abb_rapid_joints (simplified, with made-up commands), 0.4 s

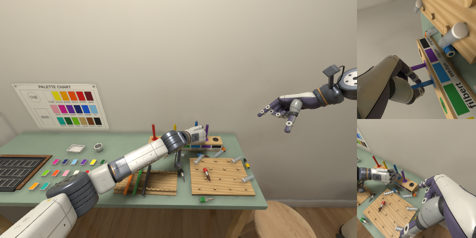R joints 90 65 -75 76 122 -73 7, 587 -330 260, -26 56 -79, 95 31 -9, 72, tips 15 -12 123, 15 106 124, 6 44 74, -10 40 66, -21 39 60. L joints 60 13 -68 76 27 -29 -39, 724 -79 87, 90 -2 -45, 0 100 -4, 0, tips 16 -36 124, 17 -57 126, 6 -45 63, -10 -42 56, -22 -42 51. Torso joints 627. Base. Camera 139 1 559, 84 1 -55, 1 -100 0
T_ROB_R: MoveAbsJ [90.4,64.6,-75.1,76.2,121.6,-73.0,7.0], v10, fine, tool0;
T_ROB_R: g_MoveTo 72.0;
T_ROB_R: Set_thumb [15.1,-12.3,123.0];
T_ROB_R: Set_index [15.4,105.5,123.8];
T_ROB_R: Set_middle [6.1,43.8,74.1];
T_ROB_R: Set_ring [-9.7,39.9,66.2];
T_ROB_R: Set_little [-21.4,39.1,59.9];
T_ROB_L: MoveAbsJ [59.7,13.2,-68.1,76.3,27.5,-28.6,-39.0], v10, fine, tool0;
T_ROB_L: g_MoveTo 0.2;
T_ROB_L: Set_thumb [16.4,-35.5,124.3];
T_ROB_L: Set_index [16.6,-56.5,126.3];
T_ROB_L: Set_middle [6.5,-44.8,63.2];
T_ROB_L: Set_ring [-10.3,-42.2,56.1];
T_ROB_L: Set_little [-21.7,-41.7,51.1];
Set_torso [626.9];
Set_base [0.0,0.0,0.0];

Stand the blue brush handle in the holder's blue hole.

T_ROB_R: g_MoveTo 71.9;
T_ROB_R: Set_thumb [14.9,-12.0,123.1];
T_ROB_R: Set_index [15.4,105.7,124.1];
T_ROB_R: Set_middle [6.0,43.4,74.7];
T_ROB_R: Set_ring [-9.8,39.9,66.1];
T_ROB_R: Set_little [-21.3,39.1,59.9];
T_ROB_L: MoveAbsJ [58.0,12.6,-68.2,74.6,25.8,-26.6,-39.0], v50, fine, tool0;
T_ROB_L: g_MoveTo 0.0;
T_ROB_L: Set_thumb [16.3,-36.4,123.8];
T_ROB_L: Set_index [16.5,-55.6,125.8];
T_ROB_L: Set_middle [6.5,-44.8,63.1];
T_ROB_L: Set_ring [-10.6,-42.5,55.8];
T_ROB_L: Set_little [-21.3,-41.6,51.1];
Set_base [-0.2,0.0,0.0];
